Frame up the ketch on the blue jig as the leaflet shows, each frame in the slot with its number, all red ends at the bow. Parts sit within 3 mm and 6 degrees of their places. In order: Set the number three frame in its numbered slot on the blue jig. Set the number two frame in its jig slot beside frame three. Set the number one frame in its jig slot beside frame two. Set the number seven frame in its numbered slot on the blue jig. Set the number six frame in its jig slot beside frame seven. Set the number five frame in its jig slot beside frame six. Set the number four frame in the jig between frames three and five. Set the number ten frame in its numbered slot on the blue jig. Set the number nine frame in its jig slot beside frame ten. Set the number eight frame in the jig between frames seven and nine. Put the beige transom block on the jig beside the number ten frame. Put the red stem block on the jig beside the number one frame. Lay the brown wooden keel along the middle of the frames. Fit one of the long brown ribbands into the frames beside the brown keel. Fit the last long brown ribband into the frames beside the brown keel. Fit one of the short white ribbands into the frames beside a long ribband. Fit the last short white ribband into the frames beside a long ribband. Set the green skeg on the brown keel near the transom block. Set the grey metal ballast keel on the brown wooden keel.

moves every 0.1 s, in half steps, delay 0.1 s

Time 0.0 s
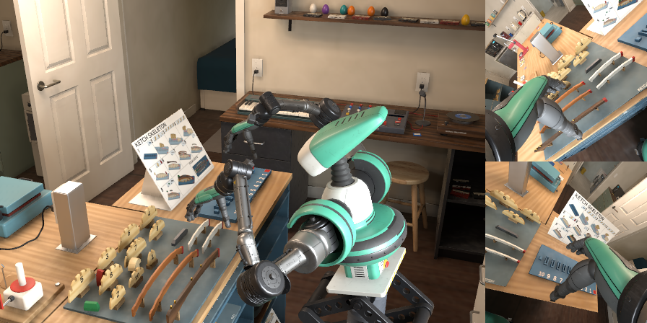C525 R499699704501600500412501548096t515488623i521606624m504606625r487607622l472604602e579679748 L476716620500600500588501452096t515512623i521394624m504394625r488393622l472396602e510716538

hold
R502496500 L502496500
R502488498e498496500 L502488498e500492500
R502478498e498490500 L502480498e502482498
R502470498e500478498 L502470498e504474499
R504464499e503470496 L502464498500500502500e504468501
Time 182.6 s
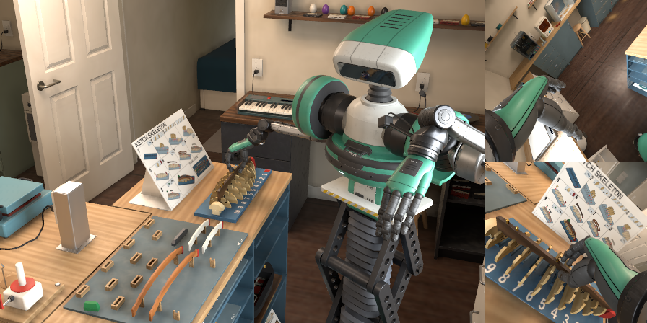C525 R494740757491599494402493520020t515530624i522566626m504564625r490540565l478539559e590688709 L577646498500600500565500576096t515512623i521394624m504394625r488393622l472396602e668639516

R490460476500500498500m502501500
R479458447501502496500
R466470422499502494500
R461488407499502494500
R456500400500502492500
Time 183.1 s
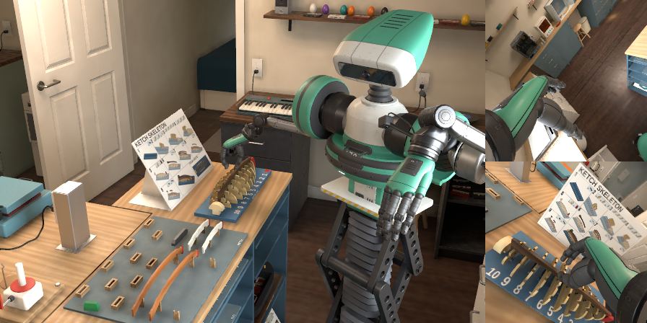C525 R488731742495600494402496521021t515529624i524565626m506565625r490540566l478539559e591688709 L577646498500600500565500576096t515512623i521394624m504394625r488393622l472396602e668639516

R456506398500502492500
R456508400498502491500
R456508400497502493500
R458508400499504494500
R458508398500504492500
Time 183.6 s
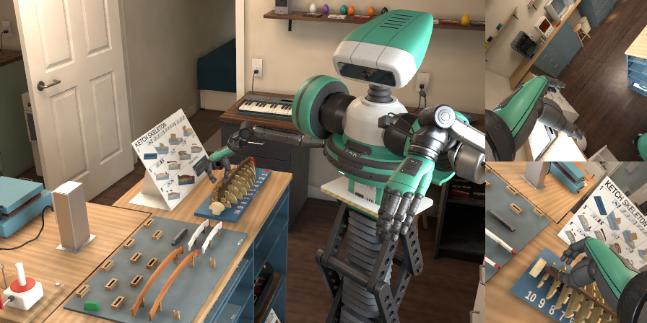C525 R476734715502600493403504524021t515529624i524565626m506565625r490540566l478539559e583694706 L577646498500600500565500576096t515512623i521394624m504394625r488393622l472396602e668639516

R456506398500502492500
R456506398500502492500
R456508400498502491500
R458508400498502491500
R458508400499502494500
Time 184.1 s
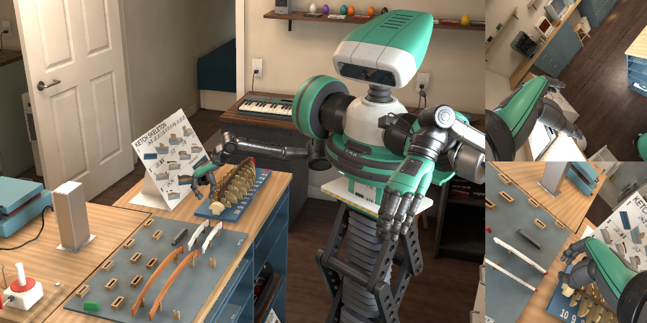C525 R465736687510599492404512526021t515529624i524565626m506565625r490540566l478539559e565702702 L577646498500600500565500576096t515512623i521394624m504394625r488393622l472396602e668639516

R458508398499502494500
R458508398500502492500
R456508398500502492500
R456508398499502494500
R458508398497502493500
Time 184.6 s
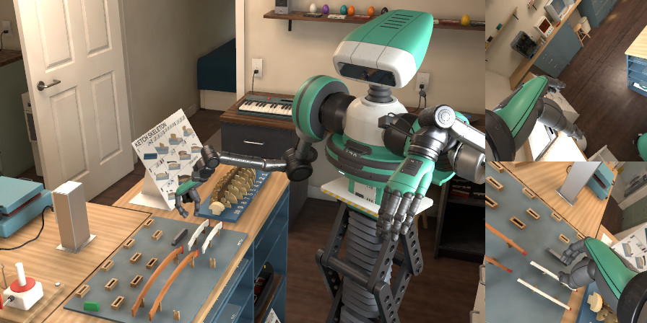C525 R454738660517598492406518528021t515529624i524565626m506565625r490540566l478539559e544707692 L577646498500600500565500576096t515512623i521394624m504394625r488393622l472396602e668639516

R458506400498502491500
R458506400500502492500
R458508398499504494500
R458508398497504493500
R458508398497502493500
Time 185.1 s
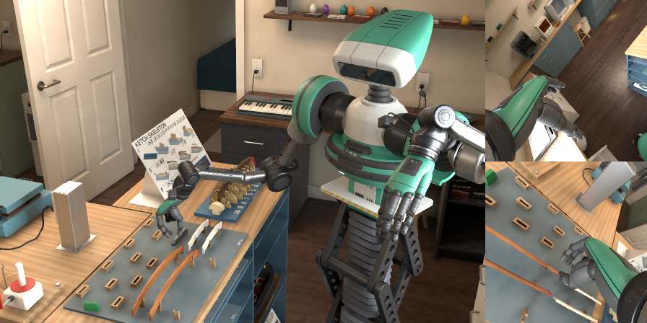C525 R443740632524597490408526531021t515529624i524565626m506565625r490540566l478539559e525706672 L577646498500600500565500576096t515512623i521394624m504394625r488393622l472396602e668639516

R460508401499502494500
R464512412499502494500
R471514427499502496500
R480516454
R492516478498500500500
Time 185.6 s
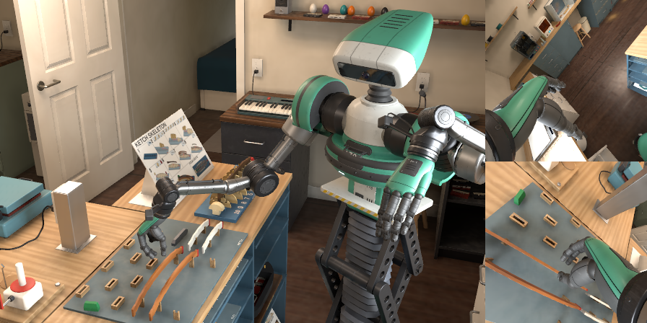C525 R434744611529595490410531532021t515529624i524565626m506565625r490540566l478539559e514699654 L577646498500600500565500576096t515512623i521394624m504394625r488393622l472396602e668639516

R499512496
hold
R500502502
hold
hold
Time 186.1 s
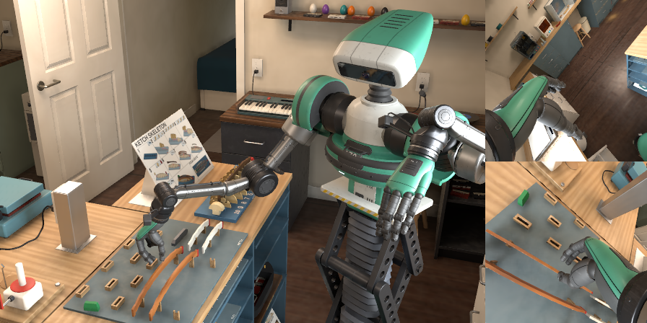C525 R434746611529595489410531532021t515529624i524565626m506565625r490540566l478539559e514699654 L577646498500600500565500576096t515512623i521394624m504394625r488393622l472396602e668639516

R500500500
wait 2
Rt500492500i498498500m499497500
Ri498495499m499495498
Rt499492500i499495499m499495498
Ri499495499m499495498
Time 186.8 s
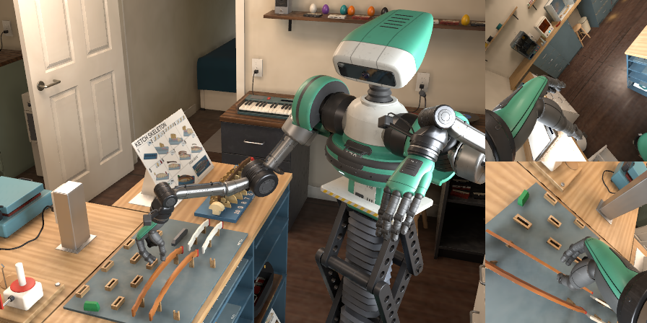C525 R433746611529595489410531532024t514522624i522562625m506562624r490540566l478539559e514699654 L577646498500600500565500576096t515512623i521394624m504394625r488393622l472396602e668639516

Ri499495498m499496498
Ri499495498m499496498
Ri500495498m500496499
Ri500496499
Ri500496499m500496499
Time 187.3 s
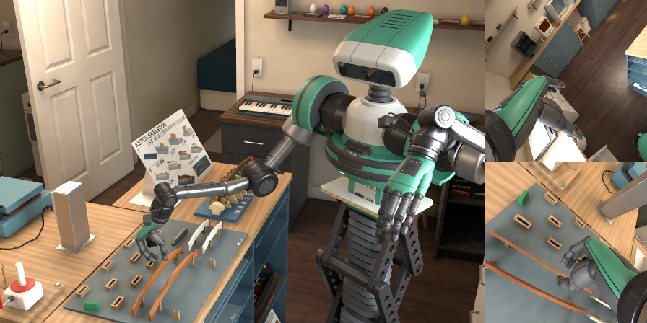C525 R434746611529595489410531532021t514519624i521555623m504556621r490540566l478539559e514699654 L577646498500600500565500576096t515512623i521394624m504394625r488393622l472396602e668639516

Ri500496499m500496498
Ri500496499m500496498
Ri500496499m500496499
R500500500t500499500i499496498m500497499
R500510500i499497498m500497498
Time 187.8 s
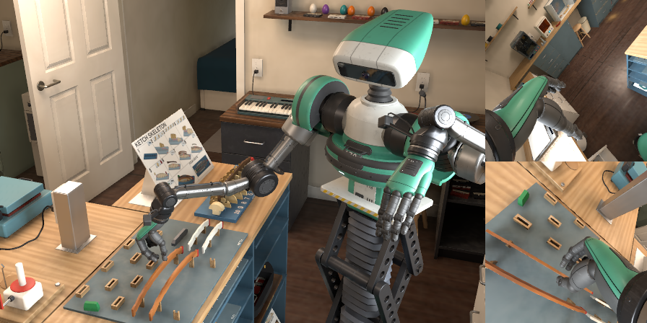C525 R433746611529595489410531532014t514519624i521548621m504549619r490540566l478539559e514699654 L577646498500600500565500576096t515512623i521394624m504394625r488393622l472396602e668639516

R500520498502502500500m500498499
R500526498i500499500
R500526500500500500500
R502522500t500499500
R504514499
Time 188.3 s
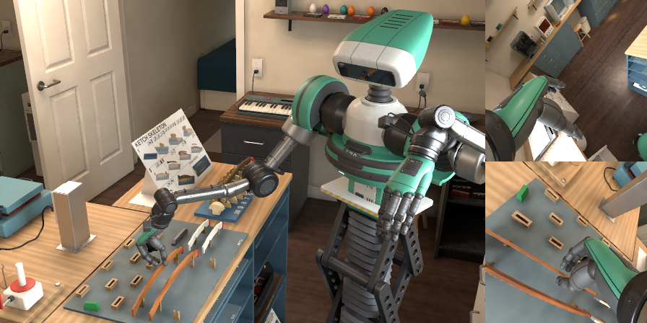C525 R433752611529595490411531532013t514518624i520545620m504547618r490540566l478539559e514700653 L577646498500600500565500576096t515512623i521394624m504394625r488393622l472396602e668639516

R504506499
R504502499
R504500499
hold
hold
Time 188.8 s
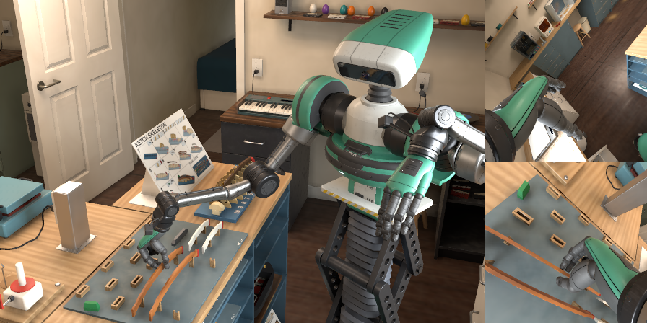C525 R434753610529595490410531532013t514517624i520545620m504547618r490540566l478539559e515700653 L577646498500600500565500576096t515512623i521394624m504394625r488393622l472396602e668639516

hold
Rt500505501
hold
Rt500506500
Rt501508500
Rt501508500
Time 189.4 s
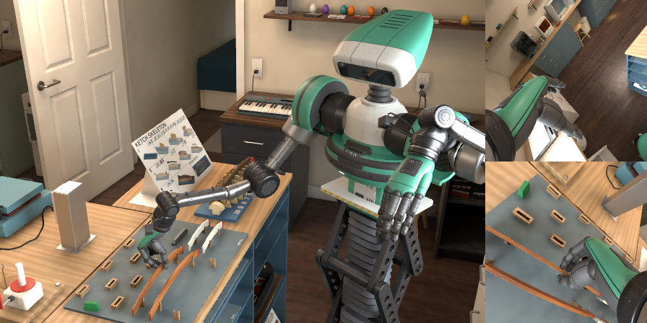C525 R435753610529595490410531532006t514524625i520545620m504547618r490540566l478539559e515700653 L577646498500600500565500576096t515512623i521394624m504394625r488393622l472396602e668639516

Rt501507500
Rt501507499
Rt502508499
Ri500498499
Rt502508498
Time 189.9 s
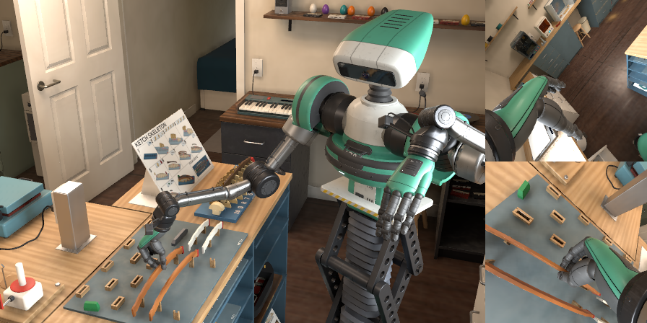C525 R435753610529595490410531532002t515530625i520547620m504547618r490540566l478539559e515700653 L577646498500600500565500576096t515512623i521394624m504394625r488393622l472396602e668639516

Rt502507498i500497498m500498499
Ri500496498
R500498500
R500486500
R500472500
R500456502
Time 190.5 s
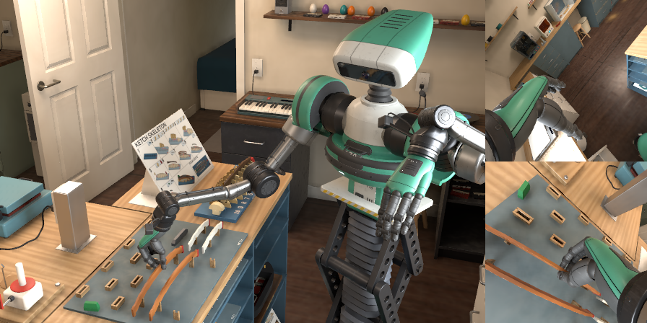C525 R435751610529595490410531532001t516530625i521546620m504546618r490540566l478539559e515700654 L577646498500600500565500576096t515512623i521394624m504394625r488393622l472396602e668639516

R502442509
R510432532
R519432559
R527448582500500500500e518514566
R532466598
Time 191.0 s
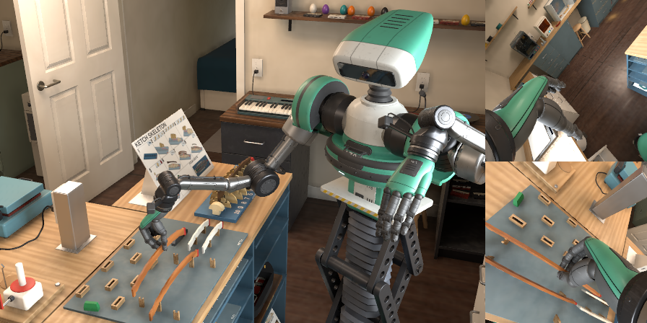C525 R437735619528595489410530532001t516530625i521546620m504546618r490540566l478539559e517702663 L577646498500600500565500576096t515512623i521394624m504394625r488393622l472396602e668639516

R535480606502500500500
R535486606
R535486604502500500500
R533486604
R533486604500500500500
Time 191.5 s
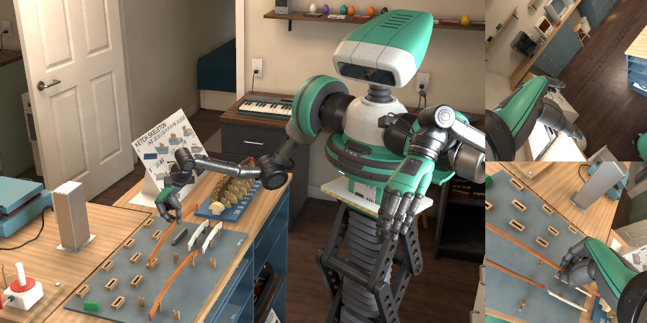C525 R447730647527596490410529533001t516530625i521546620m504546618r490540566l478539559e529705682 L577646498500600500565500576096t515512623i521394624m504394625r488393622l472396602e669639516

R535486604500500502500
R535486604
R533488604502500500500
R534488602
R536486602502498500500
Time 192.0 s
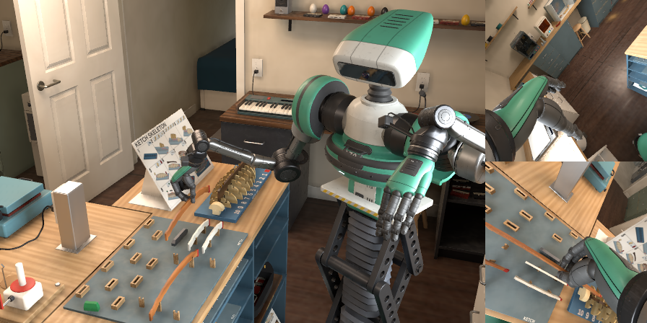C525 R456726675526596490410527533001t516530625i521546620m504546618r490540566l478539559e543705695 L577646498500600500565500576096t515512623i521394624m504394625r488393622l472396602e669639516

R536486602
R533486604502500500500
R533486604
R536488602502500502500
R536488602
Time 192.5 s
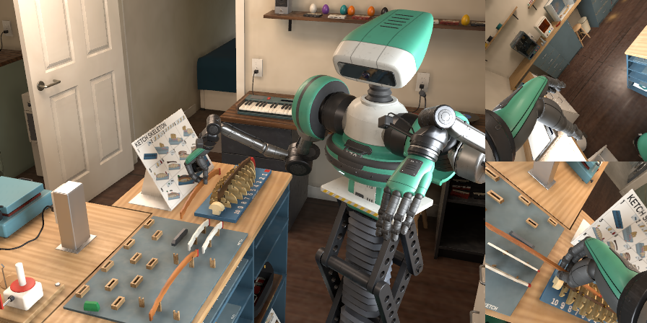C525 R465723703525597491409526532001t516530625i521546620m504546618r490540566l478539559e554703702 L577646498500600500565500576096t515512623i521394624m504394625r488393622l472396602e669639516

R534486602
R534486602
R536486602502500502500
R535486604
R533488604e515478529
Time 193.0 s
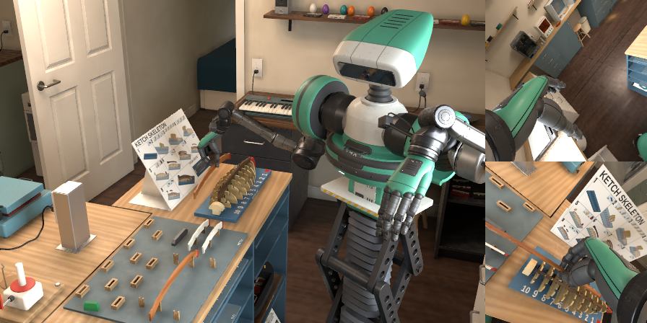C525 R475719731523597492409524532001t516530625i521546620m504546618r490540566l478539559e560699707 L577646498500600500565500576096t515512623i521394624m504394625r488393622l472396602e669639516

R534490602
R534500600502500502500
R530524591
R525552574
R516570544
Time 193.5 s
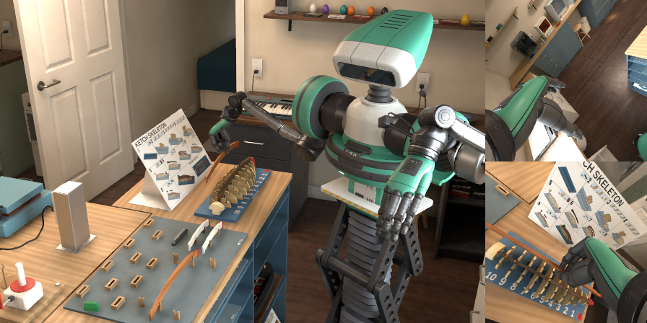C525 R483721757522597492408523532001t516530625i521546620m504546618r490540566l478539559e562695712 L577646498500600500565500576096t515512623i521394624m504394625r488393622l472396602e668639516

R507576516
R502560502
R498536498
R498518498
hold
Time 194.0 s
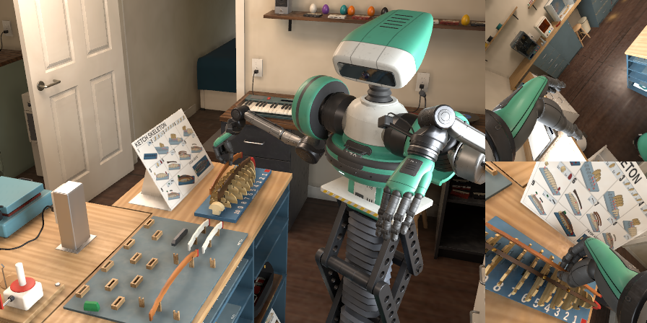C525 R485736761522597492408523532001t516530625i521546620m504546618r490540566l478539559e563697710 L577646498500600500565500576096t515512623i521394624m504394625r488393622l472396602e668639516

R500500500
R500500500
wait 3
R500502500
R502506498498498500500
R504508499496498499500
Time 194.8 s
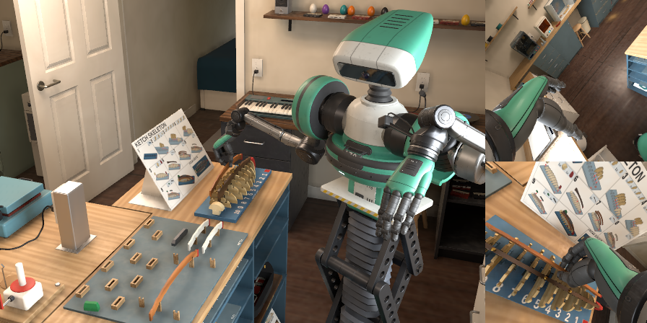C525 R485737761522597492408523532001t516530625i521546620m504546618r490540566l478539559e563697710 L577646498500600500565500576096t515512623i521394624m504394625r488393622l472396602e668639516

R504510499496498497500
R502510500496498497500
R502510500
R500510500
R500512500
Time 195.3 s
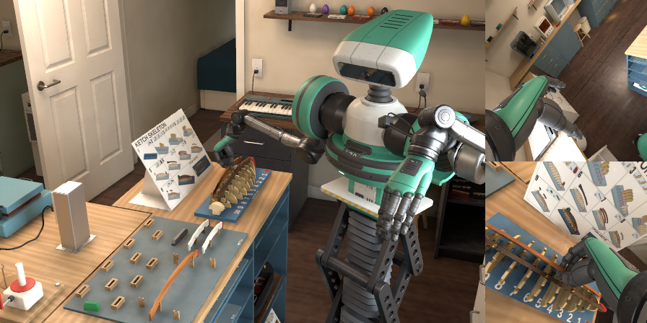C525 R485740761523597490408525530001t516530625i521546620m504546618r490540566l478539559e563697710 L577646498500600500565500576096t515512623i521394624m504394625r488393622l472396602e668639516

R502512500
R502512498
R500510498
R498510500
R500512500
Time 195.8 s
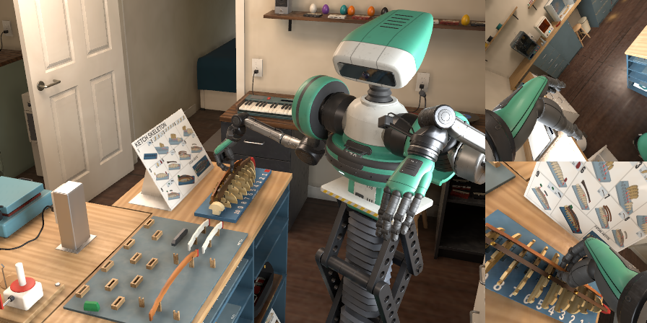C525 R486743761523597490408525530001t516530625i521546620m504546618r490540566l478539559e563698709 L577646498500600500565500576096t515512623i521394624m504394625r488393622l472396602e668639516

R500510500
R500506500
R500502500
hold
hold
Rt500501500i500505502m499505503
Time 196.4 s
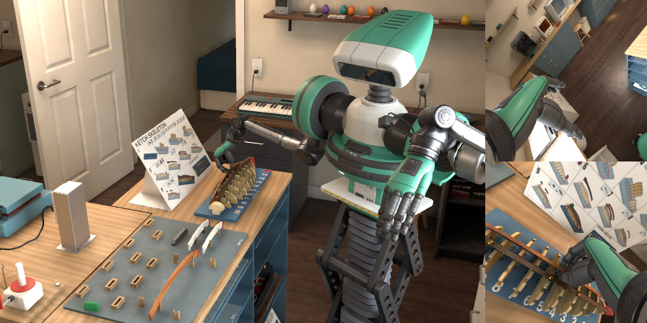C525 R486745761523597490408525530001t516530625i521546620m504546618r490540566l478539559e562698709 L577646498500600500565500576096t515512623i521394624m504394625r488393622l472396602e668639516

hold
Rt499501500i500505502
Ri500505502m500505503
Rt499500500i501503501
Ri501502501
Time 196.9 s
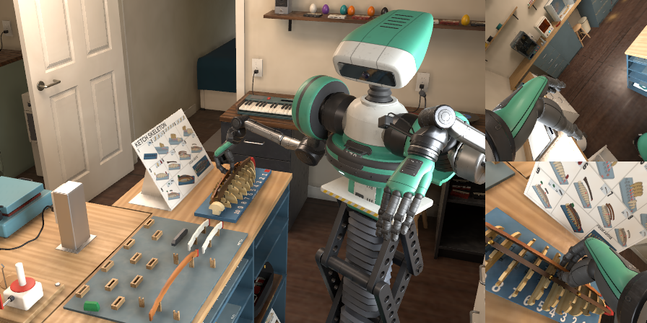C525 R486745761523597490408525530008t516530625i521553623m503553622r490540566l478539559e563698709 L577646498500600500565500576096t515512623i521394624m504394625r488393622l472396602e668639516

hold
hold
Rt500501499
hold
Rt501502499
Rt501503499
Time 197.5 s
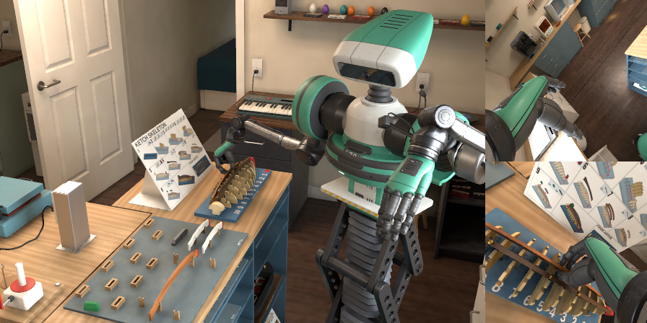C525 R486745761523597490408525530009t516530625i522554624m504555623r490540566l478539559e563698709 L577646498500600500565500576096t515512623i521394624m504394625r488393622l472396602e668639516

R500500500t501503500
R502500500t500503500
R504500499t500504500
R504498499t500503500
R502496498t499501500
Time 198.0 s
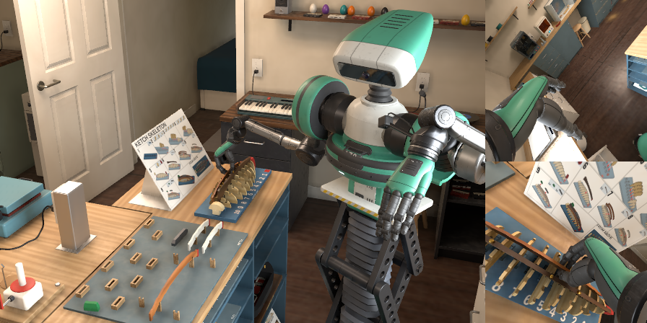C525 R486745761523597490408525530006t516533625i522554624m504555623r490540566l478539559e563698708 L577646498500600500565500576096t515512623i521394624m504394625r488393622l472396602e668639516

R500494498t499497501
R500490500t499495501
R500486500t500498500i500500501
R498480500500498500500t501500499m500501501
R498472500i499501500
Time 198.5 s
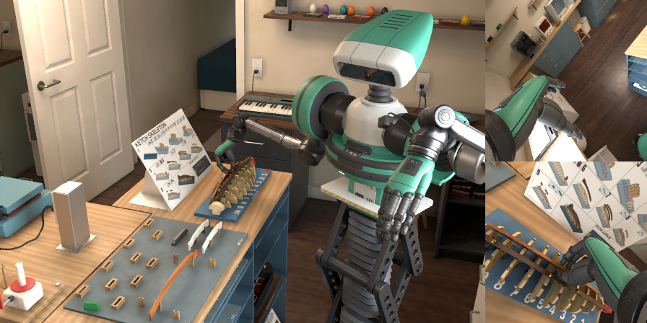C525 R486742760523597490408525530009t515531625i522555624m504555623r490540566l478539559e563698709 L577646498500600500565500576096t515512623i521394624m504394625r488393622l472396602e668639516

R499462496500496500500i499502501
R495456475500486500500m500501501
R490458453500474500500
R489472441502468500500
R486488434502464500500
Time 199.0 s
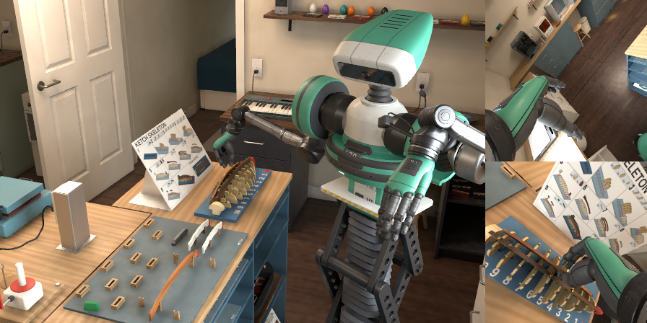C525 R485732754524597494405525517010t516531624i521557626m504556625r490540566l478539559e565697710 L577646498500600500565500576096t515512623i521394624m504394625r488393622l472396602e668639516

R487498430500462498500
R487502430500462498500m500501500
R486504432500462500500
R486504432500462500500
R486502432500462500500
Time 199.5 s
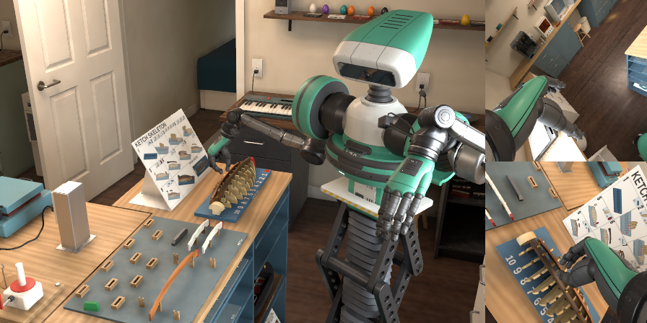C525 R481732736525597504405525483010t516531624i521557626m504557625r490540566l478539559e566698709 L577646498500600500565500576096t515512623i521394624m504394625r488393622l472396602e668639516

R486502432500462500500
R486502432500462500500
R486504432500462500500
R486504432500462500500
R487504430500462500500
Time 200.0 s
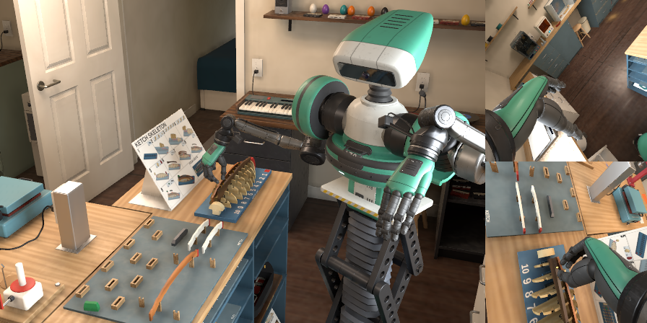C525 R478733717522597514417526451010t516531624i521557626m504557625r490540566l478539559e565698709 L577646498500600500565500576096t515512623i521394624m504394625r488393622l472396602e668639516

R487502430500462500500
R486502432500462500500
R486502432500462500500
R486502432502462500500
R488502433502462500500
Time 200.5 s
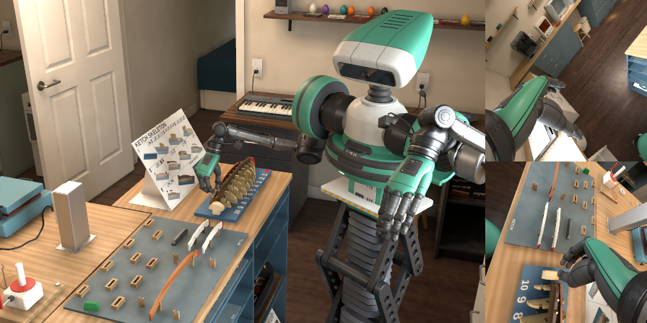C525 R474734699516596522440527425010t516531624i521557626m504557625r490540566l478539559e559697710 L577646498500600500565500576096t515512623i521394624m504394625r488393622l472396602e668639516

R488502433500462500500
R488502433500462500500
R486504432500462500500
R486504432500462500500
R488502433500462500500
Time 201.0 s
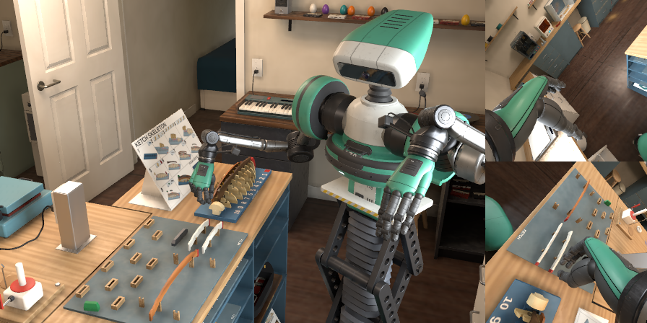C525 R470735681507596527470528409010t516531624i521557626m504557625r490540566l478539559e549696710 L577646498500600500565500576096t515512623i521394624m504394625r488393622l472396602e668639516

R488502433500462500500
R488502433500462500500
R488502433500462500500
R488502435500462500500
R486502434500462500500e451498477
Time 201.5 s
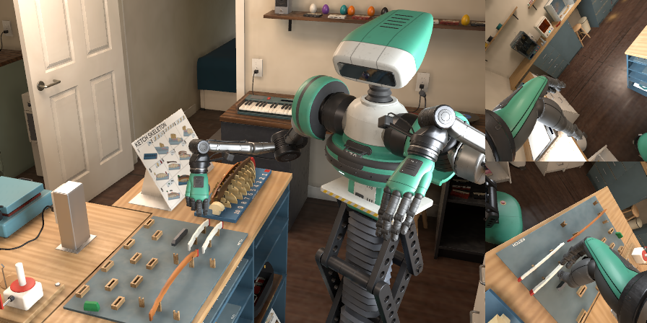C525 R467736663497596529505529404010t516531624i521557626m504557625r490540566l478539559e535694708 L577646498500600500565500576096t515512623i521394624m504394625r488393622l472396602e668639516

R488502433500462500500
R488502433500462500500
R488502433500462500500
R488502435500462502500
R488502435500462502500
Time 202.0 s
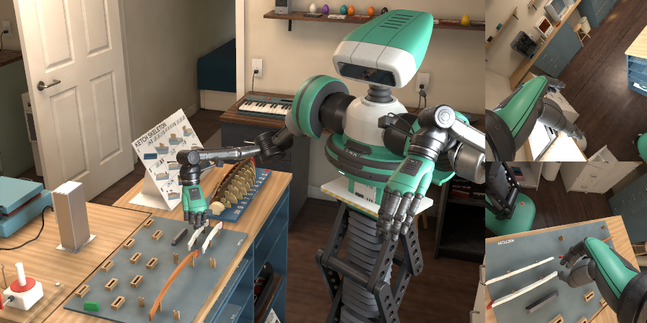C525 R463737645487595527538530413010t516531624i521557626m504557625r490540566l478539559e521693699 L577646498500600500565500576096t515512623i521394624m504394625r488393622l472396602e668639516

R488502435500462500500
R488502433500462500500
R488504433500464500500
R488502435500462500500
R488502435500462500500
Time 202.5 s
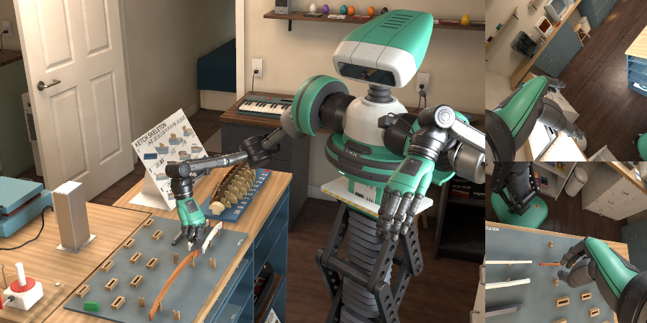C525 R459738627478595521566531432010t516531624i521557626m504557625r490540566l478539559e510692685 L577646498500600500565500576096t515512623i521394624m504394625r488393622l472396602e668639516

R488502435502462500500
R488506433502462500500
R490508435500462500500
R490518443500468500500
R492526456500474500500
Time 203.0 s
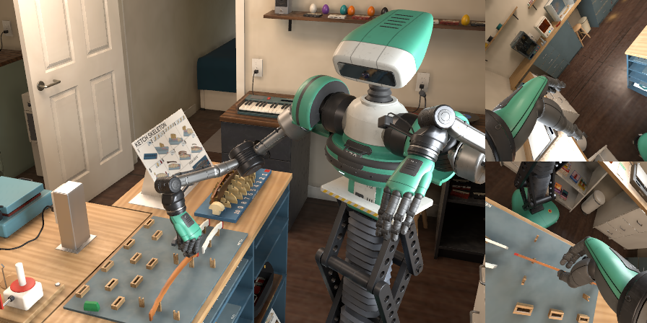C525 R456740609472595514586531460010t516531624i521557626m504557625r490540566l478539559e503689666 L577646498500600500565500576096t515512623i521394624m504394625r488393622l472396602e668639516

R495528475500484500500
R498524491
R500516500
hold
hold
